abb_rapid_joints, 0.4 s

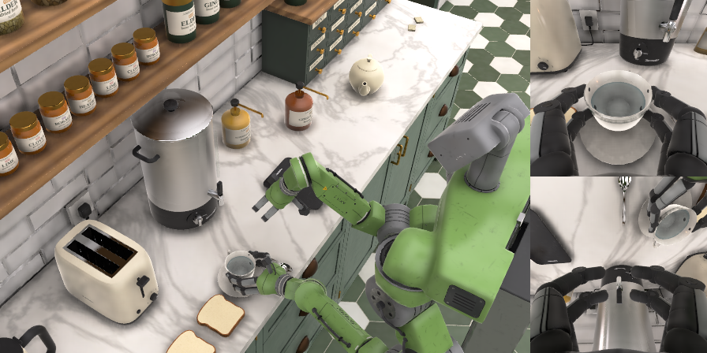R joints -24 -6 64 74 116 134 62, 561 -44 216, 48 -4 -88, 8 100 0, 31, tips 18 -23 130, 18 23 130, -18 23 131, -18 -23 130. L joints -20 -41 53 75 133 26 -53, 560 86 65, 94 -9 -34, -9 -100 0, 81, tips 18 48 146, 18 -49 147, -18 -42 146, -18 41 146. Torso joints 803. Camera -60 934 1526, 38 -59 -72, -84 -54 0
T_ROB_R: MoveAbsJ [-24.5,-6.2,63.6,74.3,116.0,134.2,62.2], vmax, fine, tool0;
T_ROB_R: g_MoveTo 30.7;
T_ROB_R: Set_thumb [18.5,-23.5,130.3];
T_ROB_R: Set_index [18.4,23.2,130.4];
T_ROB_R: Set_middle [-18.4,22.6,130.5];
T_ROB_R: Set_ring [-18.4,-22.6,130.5];
T_ROB_L: MoveAbsJ [-20.4,-41.4,52.8,75.2,132.8,25.6,-52.7], vmax, fine, tool0;
T_ROB_L: g_MoveTo 80.7;
T_ROB_L: Set_thumb [18.5,47.9,146.2];
T_ROB_L: Set_index [18.4,-48.7,146.8];
T_ROB_L: Set_middle [-18.4,-41.7,146.4];
T_ROB_L: Set_ring [-18.4,40.9,146.5];
Set_torso [802.9];

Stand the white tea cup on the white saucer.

T_ROB_R: MoveAbsJ [-24.5,-6.2,63.8,74.1,115.8,134.5,62.0], vmax, fine, tool0;
T_ROB_R: g_MoveTo 30.9;
T_ROB_R: Set_index [18.4,23.7,130.9];
T_ROB_R: Set_middle [-18.4,22.9,130.6];
T_ROB_R: Set_ring [-18.4,-22.8,130.6];
T_ROB_L: MoveAbsJ [-20.5,-40.9,51.7,75.3,131.6,25.3,-51.3], vmax, fine, tool0;
T_ROB_L: g_MoveTo 65.6;
T_ROB_L: Set_thumb [18.5,14.9,140.2];
T_ROB_L: Set_index [18.4,-2.7,135.7];
T_ROB_L: Set_middle [-18.4,3.4,132.4];
T_ROB_L: Set_ring [-18.4,-3.2,132.4];
